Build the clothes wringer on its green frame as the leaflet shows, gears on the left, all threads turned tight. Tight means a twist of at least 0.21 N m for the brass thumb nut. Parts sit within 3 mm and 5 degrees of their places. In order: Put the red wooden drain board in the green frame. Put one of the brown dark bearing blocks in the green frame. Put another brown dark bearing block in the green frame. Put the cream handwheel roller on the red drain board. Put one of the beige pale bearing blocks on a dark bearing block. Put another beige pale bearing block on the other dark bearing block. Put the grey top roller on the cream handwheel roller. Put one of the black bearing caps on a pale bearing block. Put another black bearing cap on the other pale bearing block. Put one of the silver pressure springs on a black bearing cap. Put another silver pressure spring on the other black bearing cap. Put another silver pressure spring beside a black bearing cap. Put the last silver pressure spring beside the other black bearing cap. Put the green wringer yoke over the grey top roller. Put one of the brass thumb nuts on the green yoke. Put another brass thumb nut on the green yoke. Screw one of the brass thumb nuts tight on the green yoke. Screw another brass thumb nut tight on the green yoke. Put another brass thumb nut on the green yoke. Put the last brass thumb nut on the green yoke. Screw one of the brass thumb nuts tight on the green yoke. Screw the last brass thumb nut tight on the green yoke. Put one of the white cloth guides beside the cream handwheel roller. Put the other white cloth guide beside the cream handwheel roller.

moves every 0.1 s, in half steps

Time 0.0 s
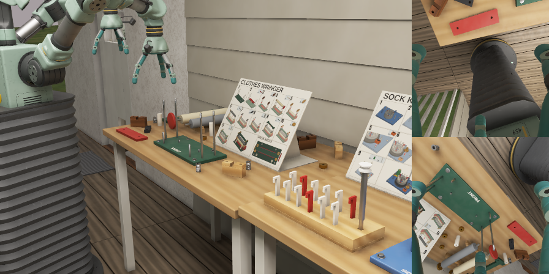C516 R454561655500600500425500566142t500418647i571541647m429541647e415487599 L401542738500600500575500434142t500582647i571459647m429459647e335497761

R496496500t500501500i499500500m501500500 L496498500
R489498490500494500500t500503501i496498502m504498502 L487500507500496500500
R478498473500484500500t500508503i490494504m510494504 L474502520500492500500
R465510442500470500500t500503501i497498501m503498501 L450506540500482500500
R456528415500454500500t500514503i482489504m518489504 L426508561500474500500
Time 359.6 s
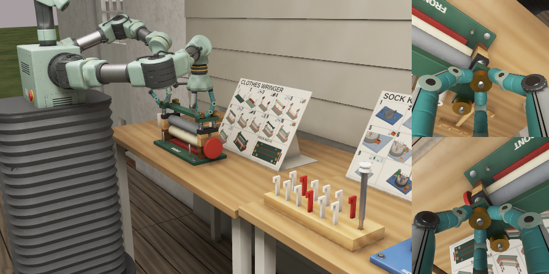C516 R493594650500600500561500580022t500481646i516510646m483510646e462545587 L454594713500600500400500504022t500520646i516490645m483491646e405519762

R497494501498562499500
L497494501500522500500
hold
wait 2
Rt500511495i486490492m512491493 Lt500487494i486508492m517510490
Rt500502499i497498499m502498499 Lt500498499i497501499m503502499
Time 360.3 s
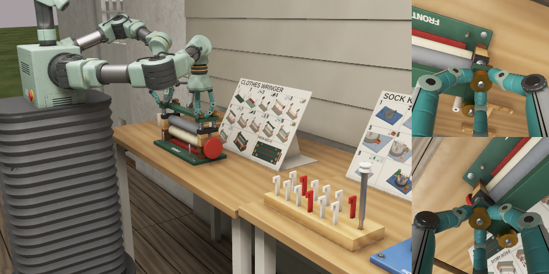C516 R493594650500600500573500568023t500480646i516510646m483510646e463546587 L454594713500600500402500521022t500520646i516491645m483491646e405519762

Rt500499500i501501500m499501500 Lt500501500i501499500m499500500
Rt500498500i502501500m498501500 Lt500502500i502499500m498499500
Rt500497500i503502500m497502500 Lt500503500i502498500m497498500
Rt500494500i506503500m495503500 Lt500505500i505497500m495497500
Ri506503500m495503500 Lt500505500i505497501m495497500
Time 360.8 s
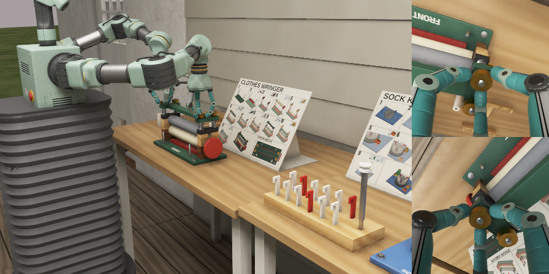C516 R493594650500600500573500568032t500476646i520512647m479512646e463546587 L454594713500600500402500521031t500525647i519489646m479489646e405518762

Rt500496500 Lm496497500
Li503499501
Li502499500
R496496500500484500500 L496498500500482500500
R496494498500442500500m500500501 L496494500500438500500
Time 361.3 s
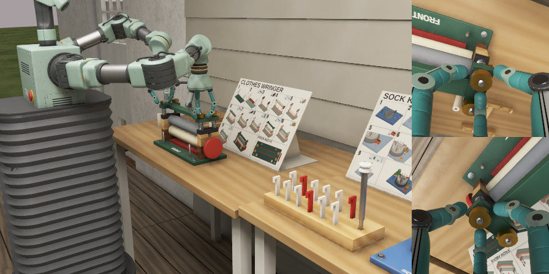C516 R493594650500600500573500568040t500472646i524514647m476514646e463546587 L454594713500600500402500521040t500528647i524486646m476486646e405518762

R498490499500398500500 L497492501498392499500
R497490501500368500500 L497490501499362497500
R497490501502360501500 L497492501501352498500
R497494501500358500500 L496494500500350500500
R497496501500358500500 L497496501500350500500
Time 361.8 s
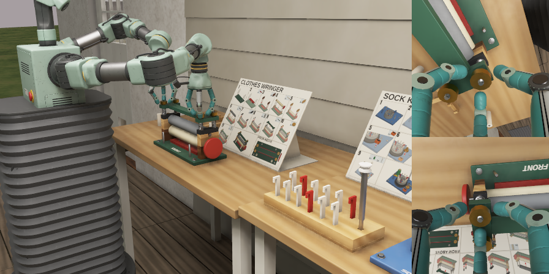C516 R493593650500600500496500600040t500472646i524514647m476514647e462543587 L454593713500600500423500436041t500528647i524486646m475486646e405518762

R497496501501358498500 L497498501498348499500e504514505
R496496500500356500500 L496498503500348500500
R496496500500356500500 L496498503500348500500
R496496500500356500500 L497496501500350500500
R497496501500358500500e500480504 L497496501501350498500
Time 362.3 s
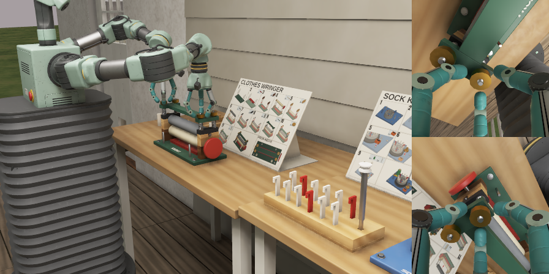C516 R493593650500600500412500548040t500472646i524514647m476514647e462540587 L454593714500600500521500402041t500528647i524486646m475486646e405520763

R497496501500358500500 L496496500501350498500
R497496501500358500500 L496498500500348500500
R497496501500358500500 L496498500500348500500
R497498501500358500500 L497498501498348499500e505518503
R497496501501358498500 L497498501501350498500
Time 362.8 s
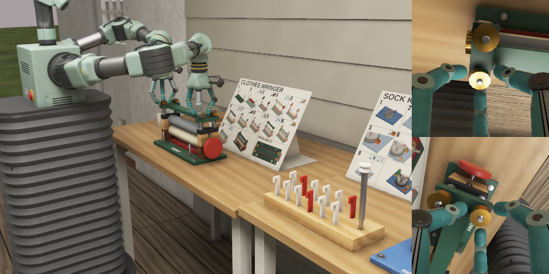C516 R493593650500600500413499450040t500472646i524514647m476514647e461537587 L454593713500600500596500473041t500528647i524486646m475486646e406521764

R498496499503358499500 L497498501500350500500
R496496500502356501500 L496498500500350500500
R496496498500358500500 L496496498500348500500
R497498501500356500500 L497498501500348500500
R497498501501358498500e501484507 L497500501500348500500
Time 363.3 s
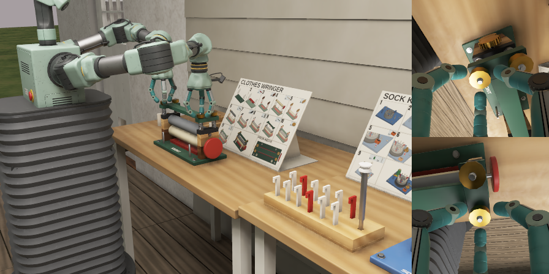C516 R493593649500600500488500401040t500472646i524514647m476514647e461535587 L454593713500600500576500565041t500528647i524486646m475486646e406524765

R497500501500358500500 L497502501500350500500
R497502501501358498500 L497502501500350500500e507528504
R496502500500374500500t500506500i496497500m505497500 L496502500500368500500t500495500i495503500m506503500
R497502501500416500500t500510500 L497502501501410498500i492505500m509505500
Rt500505500i495497500m505497500 Lt500495500i495503500m504502500
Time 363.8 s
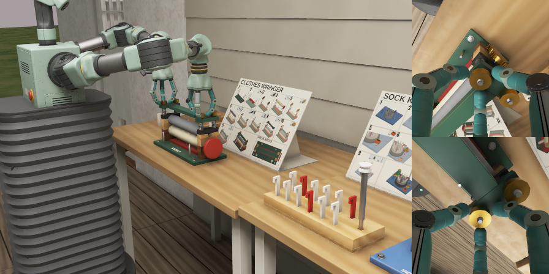C516 R493594649500600500579500439033t500477647i522512647m479512647e460532587 L454594713500600500477500597033t500525647i521488646m479488647e407528766

R497498501500488500500t500505500i495498500m505497500 Lt500495500i496502500m504503500
Rt500499500i495498500 Lt500495500i497502500
Rt500506498i494497497m507496497 Lt500494497i492504496m508505496
Rt500513494i485491492m515491491 Lt500486493i481511489m519511489
Rt500519491i480488487m521488486 Lt500481489i475515483m526515483
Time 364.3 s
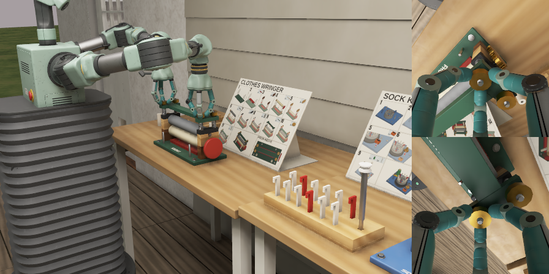C516 R493594650500600500582500443024t500480646i518510646m483510646e460532587 L454594713500600500471500596024t500520646i517490646m483491646e407528766

R497496501500516500500t500517492i481489489m519489488 L496496500500518500500t500481490i475514484
R497494501500552500500t500515493i483491490m517490490 L496496500500560500500t500480490i474515483
R497494501500590500500t500513494i485492492m515491492 L496496500500604500500t500480489i473516482m527513482
R497494501498614499500 L496496500500632500500i473517481
R497494501498622499500 L496496500500642500500t500479488m528513481
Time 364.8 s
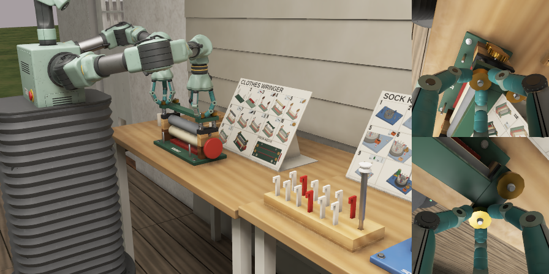C516 R493594650499600500554501416023t500480646i518509646m484510646e461533587 L454594713500600500517500599022t500520645i517490645m484492645e407527766

R497496501498624499500 L497496501500644500500i472517480
R497496501501624498500 L497496501500644500500t500478488m529514480
R497496501501624498500t500514493i484492491m516489490 L497494501500644500500i471518479
R497494501500624500500t500513494i485493492m514489491e503506504 L497494501500644500500
R497494501500624500500 L497494501500644500500
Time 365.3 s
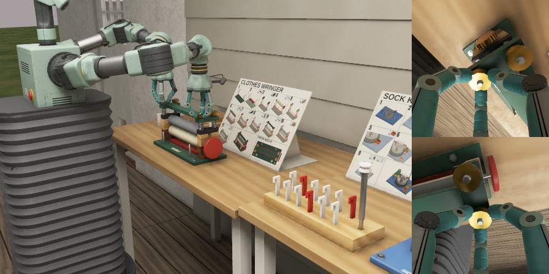C516 R493594650500600501468501405023t500481646i517510646m483510646e461536586 L454594713500600500593500536022t500519645i517490646m484492645e406524765

R497494501498622499500 L499494502500638500500
R496494500498614499500t500513494i484491492m516489491 L499494502500626500500m530514479
R496494500500606500500 L499494502499612497500
R497494501500602500500 L499494502499602497500
R497496501500600500500 L499494502499600497500
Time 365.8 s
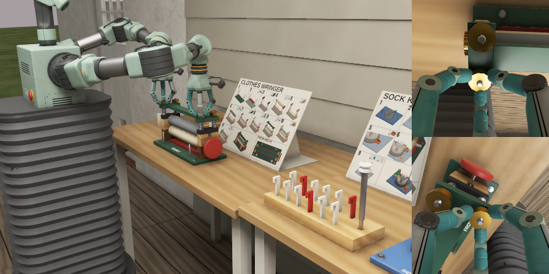C516 R493594650500600500409500458023t500481646i517510646m483510646e461538586 L453594713500600500586500450022t500519645i516490646m484491645e406522764

R497496501500600500500 L499494502500600500500t500480489i472519479m530513480
R497496501500598500500 L499494502500600500500
R497494501500598500500i484492491m514489491 L500494500500598500500
R497494501500600500500 L500494500499598497500
R497494501500600500500t500515493i481492490m515487490 L500494500499598497500
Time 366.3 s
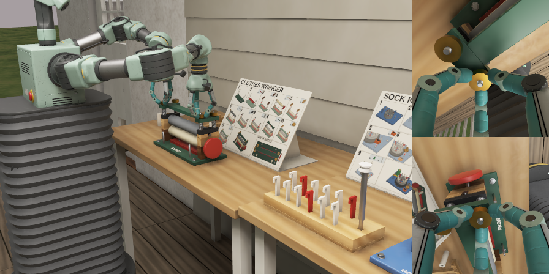C516 R493594650500600500404500528023t500481646i519509646m485511646e461540587 L453594713500600500533500405022t500519645i516489645m483492646e406521763

R498494499500600500500t500517492i478491488m517484488e503502504 L500494500499600497500
R498494499500600500500t500519490i475490485m519482486 L500494500500600500500i474521480m532510480
R496494500500600500500m518481486 L498494499500600500500
R496494500500600500500t500518491i475491486m516480487 L498494499500600500500i477522480m534507479
R496494500500592500500i475493486m515479487 L498494499498592499500
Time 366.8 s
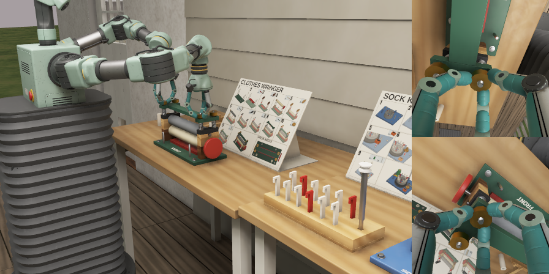C516 R493594650500600500445500584023t500481646i519507646m487514645e462542587 L454594714500600500463500407022t500519645i513486645m482494646e405520763

R496494500500572500500i474494486m513477487 L498494499498574499500i480525481m534506480
R496494500500554500500i474496486m512476487 L496494498501554498500t500480489i482526482m531509480
R496496500500494500500m511475488 L496496500500494500500
Ri473497487m510474488 Li483527482
Rt501518491i474498487m510473487
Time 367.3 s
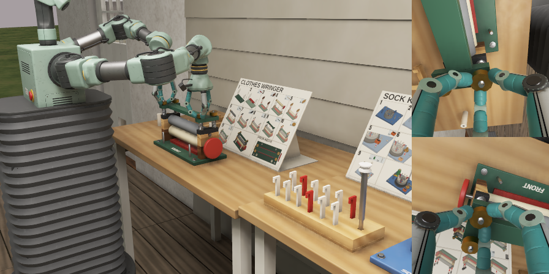C516 R493594650500600500466500594022t500481646i518507645m487514646e462542587 L454594714499600500442500418021t500520645i512487645m485490646e405519763

hold
Li482526482m528511482
Rt501515493i482493491m511479489 Lt500477488i480528480m530513480
Rt500506498i493498497m505493497 L495496497500506500500
Rt500499500i501500500m499500500 L495496497500510500500t499476487i480528479
Rt500498500i501501500m498501500 L495496497500514500500t499477488m529513480
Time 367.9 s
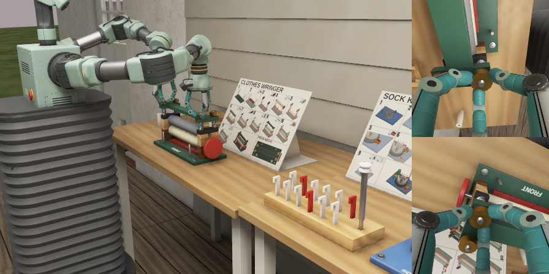C516 R493594650500600500463500593023t500480646i517509645m486514646e462542587 L454594714499600500444499417021t500520645i513488645m486489645e405519763

Rt500497500i502502500m497501500 L495496497500514500500
R496496500500500500500t500496500i502502500m496501500 L496498500500498500500
Rt500495500i505504500m492501500 Lt499477488i481529479m529512481
Rt500496500m493500501
Rt500497500i503502501m495499501
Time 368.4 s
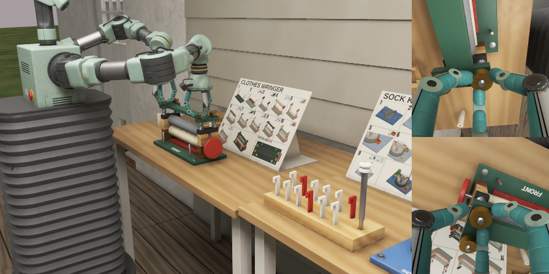C516 R493594649500600500464500593037t500474647i523513646m479516646e462542586 L454594714499600500443499418021t500520646i513489645m486490645e405519763

R497498501
R497492501m499499500 Lt500484492i486521487m519509489
R497472501m499499500 Lt500496499i497505498m505502498
R497454501501490498500 L496496500t500501500i501500500m499499500
R497446505502458496500 L496494500t500502500i502499500m499498500
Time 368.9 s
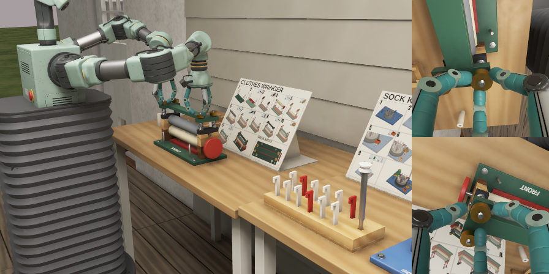C516 R493591650500600500463500593039t500472647i524514647m476514647e462541587 L454594714499600500443499418024t500522646i514487645m484489646e405519763

R496448507502424492500 L496486500t500503500i503499500m498498500
R495452513501396489500 L495466502503498499500t500505500i506498500m495497500
R496454516502386487500 L493446514506494496500t500505500i508499500m494497500
R497456523500382487500 L487440552516486495500t500503500m494498500
R497456528498382486500 L480454593524480492500i505500501
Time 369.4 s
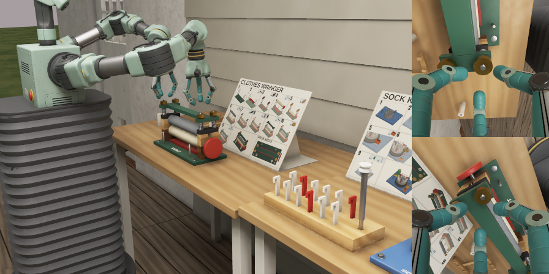C516 R493581653507600504409504542039t500472647i524514647m476514647e461536587 L453586718501600505446505416038t500528646i522485646m477486646e403514763

R498456535497382485500 L474486630527478491500m497500501
R500458545495382484500 L473520650525480490500t500501501i502500501
R501460555493382483500 L472544656522482491500
R503464564492382480500t500499500i501500500m499501500 L470558655522482491500t500501500i501500500m499500500
R503472578490382479500e516462553 L468566650525482490500i501500500
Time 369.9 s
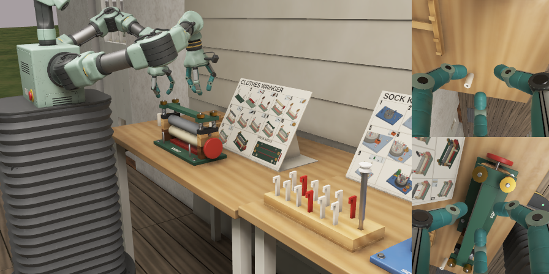C516 R494573663514599508410516459040t500472647i524514647m476514647e463529592 L448592749506597523459523411042t500529647i525485647m475486647e393511776

R505482590489382478500e520466566 L466572646526480489500
R506498606487384478500 L466578642527480487500
R511512615485384477500 L467582638525480486500t500501500i501500500
R511532620483384476500 L470582629522484487500
R513546615481384475500t500499500i500501500 L473574614519486489500
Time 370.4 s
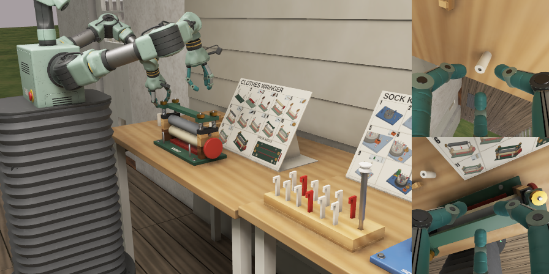C516 R496574683520597512466518408041t500471647i525514647m475515647e468524609 L443607776509592539473540412043t500530646i526485647m475486647e386518788

R511560607481384472500 L478558587513490491500
R511568598481386472500 L482540561510494494500
R510572590479386471500 L491520531
R510574586476388472500
R508572585473388468500
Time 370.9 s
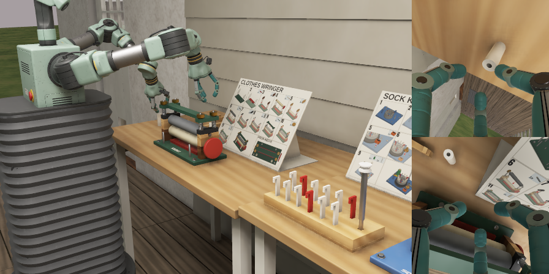C516 R500590706528595516555499416042t500470647i525515647m475515647e472528625 L440616789511588546479547414043t500530646i526485647m475486647e384524793

R507572582473388468500i501500500m499500500
R506570581472388468500
R506568581470390467500
R504568581466392465500
R505566579466392465500
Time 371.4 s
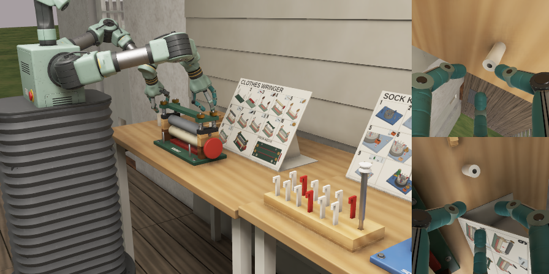C516 R502605724535591521593468483043t500470647i526515647m474515647e473533642 L440616789511588546479547414043t500530646i526485647m475486647e384523793

R504564576466396465500
R503556569470406467500
R500546556473424473500
R501530538481446479500
R500516522488468487500
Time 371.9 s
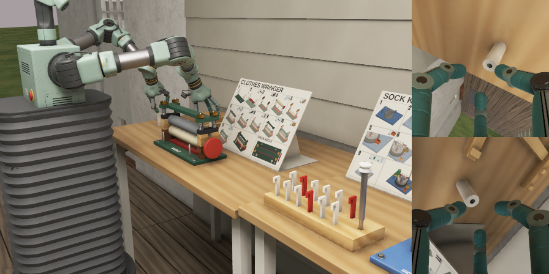C516 R503616737540589524577454543043t500470647i526515647m474515647e471537656 L440616790511588546479547414043t500530646i526485647m475486647e384523793

hold
hold
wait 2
L497498501
R497500496 L497502501
R497512496 L498514499
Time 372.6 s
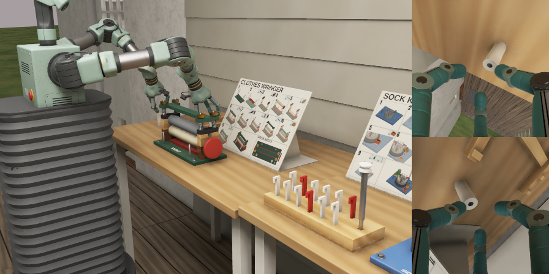C516 R503616737540588525575453547043t500470647i526515647m474515647e471538658 L440616790511588546479547414043t500530646i526485647m475486647e384524793

R498528495 L497528496
R500542496 L497542496
R499546497 L499546497
R498542499 L498544499
R496534498 L498534499
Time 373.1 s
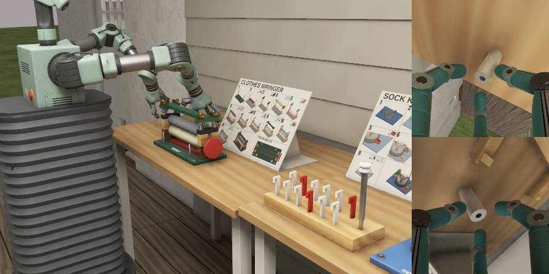C516 R503624737540588525575453547043t500470647i526515647m474515647e471543658 L440624789511588546479547414043t500530646i526485647m475486647e386529793

R496526498 L496526498
R496516498 L498518499
R498508499 L498510499
hold
hold
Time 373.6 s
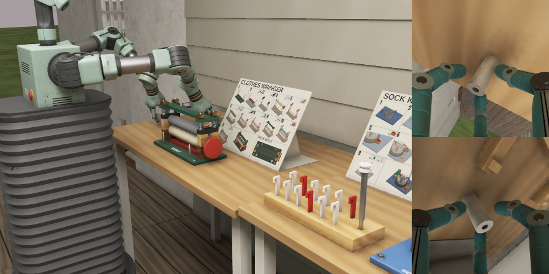C516 R503628737540588525575453547043t500470647i526515647m474515647e471546659 L440628790511588546479547414043t500530646i526485647m475486647e387532793

Rt500506500i495497500m506497500 Lt500495500i495503500m505503500
Rt500512500i489494500m511494500 Lt500489500i489506500m511506500
Rt500510500i491495500m509495500 Lt500489500
Rt500510496i486492494m514492494 Lt500495498i493504497m507504497
Rt500503500i497498500m503498500 Lt500499500i498501500m501501500
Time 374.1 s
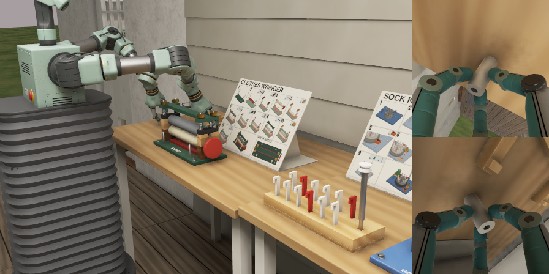C516 R503628737540588525575453547021t500481646i516509646m484509647e471546659 L440628789511588546479547414023t500520646i517491647m484491647e387532793

Rt500507497i491495495m510495495 Lt500494497i492505496m508505496
Rt500514494i482490490m519490490 Lt500483493i478512488m522512488
Rt500521489i473485482m527485482 Lt500473484i467519474m533519474
Rt500518491i476487485m524488485 Lt500473483i465519471m534518472
Rt500516492i478488487m521489487 Lt500476486i468518475m531516476
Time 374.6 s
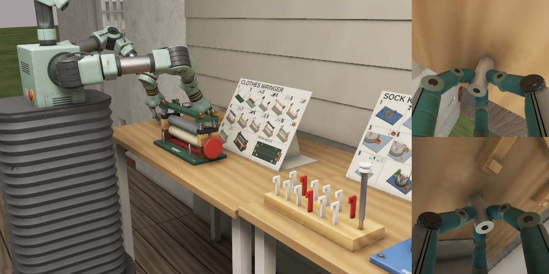C516 R503628737540588525575453547017t500484646i515508646m486507646e471546659 L440628789511588546479547414016t500517645i515492645m486494645e387532793

Rt500514492i480489488m519491488 Lt500478488i471516479m529513480
Rt500512494i481490490m518492490 Lt500480489i472516480
Ri482491490m517493490 Li473516480m528512481
Ri483491491m517493491 Lt500481490i473516481m527511482
Rt500511494m516493491 Li474515482m527511483
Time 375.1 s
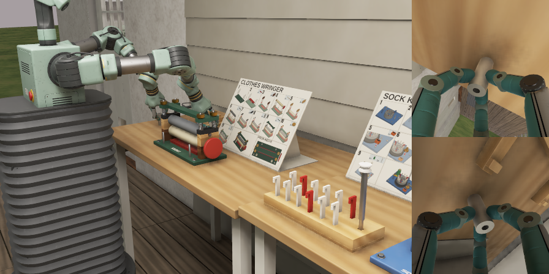C516 R503628737540588525575453547017t500484646i516509646m486508646e471546659 L440628790511588546479547414017t500516645i515492645m486494645e387532793

Lm526511483
Rt500511495 Lt500482490
Rt500512494i482491490m517493491 L499498497i475514483m525510484
hold
hold
hold
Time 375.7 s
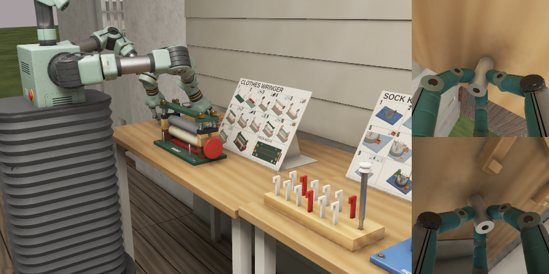C516 R503628737540588525575453547018t500484645i516508646m486508646e471546659 L440628789511588546479547414017t500517645i515492645m486494645e387532793

R497476496 L499478497
R496452494500502500500 L496456498500502500500
R495414484 L487422498503518508500t500483491m525509485e471458512
R488386471499504502500 L470396498504536518500e457438514
R483362455498504504500 L447376498505546525500e441416515
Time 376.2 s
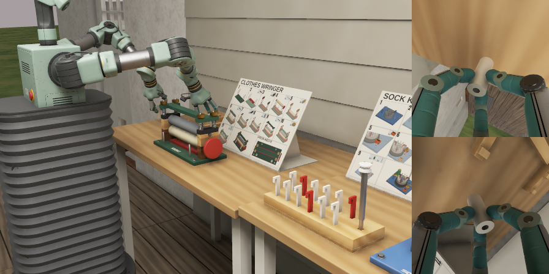C516 R503615734540588524576453546018t500484645i516508646m486508646e472538656 L438616789512588546466547418017t500517645i515492646m486493645e383526794

R476348445498506504500 L428368497507548526500e424408517
R471346434497506505500 L411368495505546525500e409412519
R462352425497508505500 L403374491506546523500e402416515
R450370409496510507500 L404384489505544525500e405418505
R437392394496512507500 L412398488506544523500i475514484m525508485
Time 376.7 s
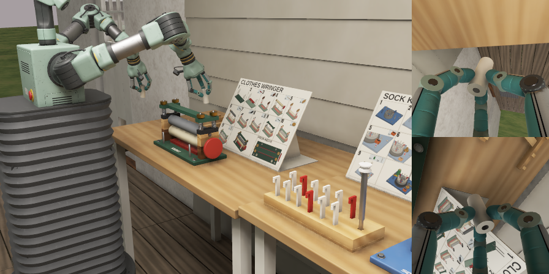C516 R495585719538590521580456542018t500484645i516508646m486508646e469517640 L420590788512588545434541437017t500517645i515492646m486493645e364507798

R424426376495514509500 L429420489505536521500
R414458364495514509500m517494491 L448442491505526516500
R412482356494514508500 L471466494503514511500i475513483
R413492354495512506500 L487482498502506505500
R417498350495510506500 L496494498t500484492i475513484m523509486
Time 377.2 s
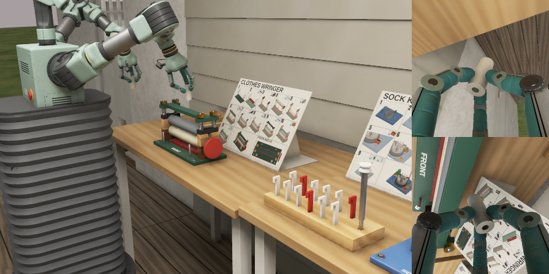C516 R478578691536592515585461536018t500484645i516508646m486508646e463508616 L411581787511588546422536450017t500516645i516492646m487492645e353498797

R424506349495510506500
R443528347495510506500
R466552352495510506500
R499586369497510505500e478602381 Lt500485492i475512484m522508487
R528608393497510505500e487624403 Li476511485
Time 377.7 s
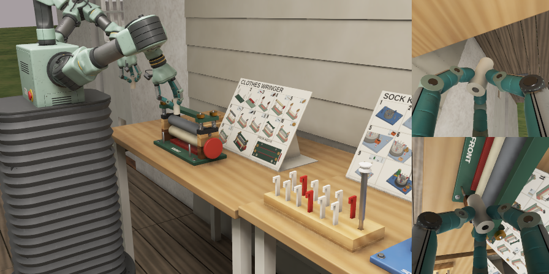C516 R469585663533594511588465531018t500484645i516508646m486508646e456517588 L411581787511588546422536449017t500516645i516492646m487492645e353498797

R551620423495510504500e498616438 Lm521508488
R559614450e503594468 Lt501486493
R553592471497506501500e506568488
R538566483
R520536492
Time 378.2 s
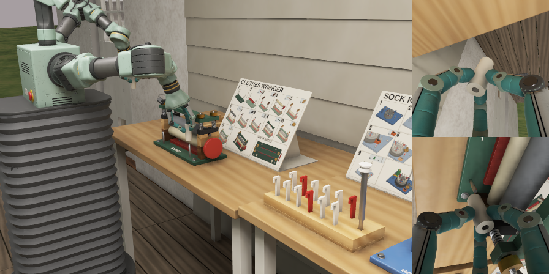C516 R481608652531595508591468527018t500484645i516508646m486508646e456537579 L412581787511588546422536449017t500516645i516492646m487492645e353498796

hold
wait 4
R499496502
L496498503
hold
hold
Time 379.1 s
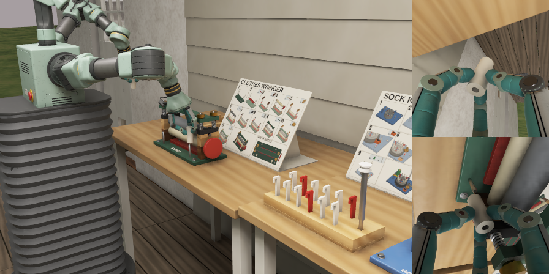C516 R481609651532595508591467527018t500484645i516508646m486508646e456538579 L412581787511588546422536449017t500516645i516492646m487492645e353498797

R497496501t501512494i481492489m518495491
hold
hold
R496498503 Lt501487493i475510485
R495502506
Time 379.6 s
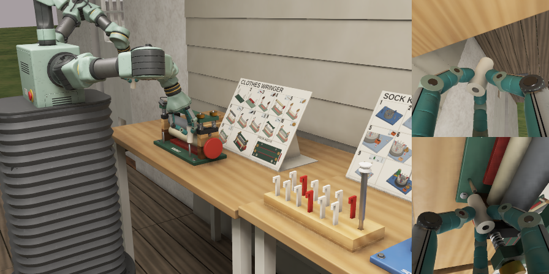C516 R481609652532595508591467527018t500484645i516509646m486509646e456538579 L412581787511588546422536449017t500516645i516492646m487492645e353498797

R494504508
R495506511
R495506511
R493506510
R495506506
